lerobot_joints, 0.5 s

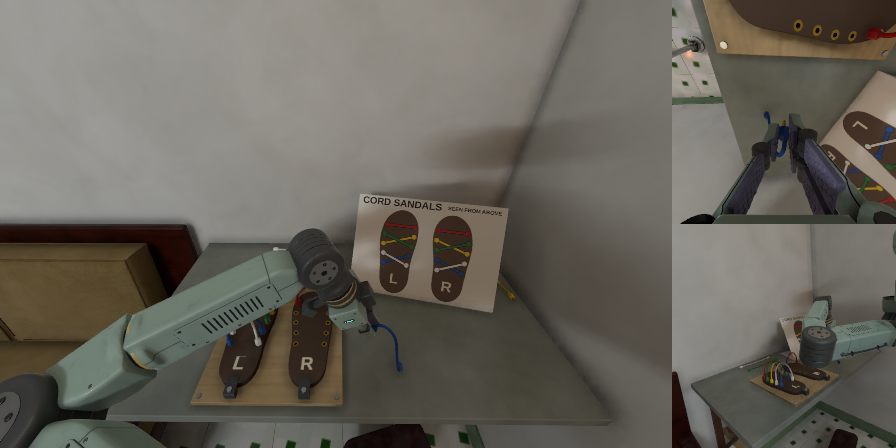R joints -78 87 71 139 77 79 -158, 573 -38 144, 19 -38 -90, 98 13 15, 12. Torso joints 618. Base. Camera 245 6 608, 84 6 -54, 7 -100 0
{"j1.pos": -78.5, "j2.pos": 87.3, "j3.pos": 71.3, "j4.pos": 139.2, "j5.pos": 76.8, "j6.pos": 78.7, "j7.pos": -157.5, "grip.pos": 10, "t1.pos": 617.7, "forward.pos": 0.0, "left.pos": 0.0, "turn_left.pos": 0.0}

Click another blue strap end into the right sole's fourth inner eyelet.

{"j1.pos": -88.7, "j2.pos": 82.7, "j3.pos": 76.5, "j4.pos": 129.3, "j5.pos": 77.5, "j6.pos": 81.8, "j7.pos": -147.5, "grip.pos": 0, "t1.pos": 618.4, "forward.pos": -0.2, "left.pos": 0.0, "turn_left.pos": 0.0}
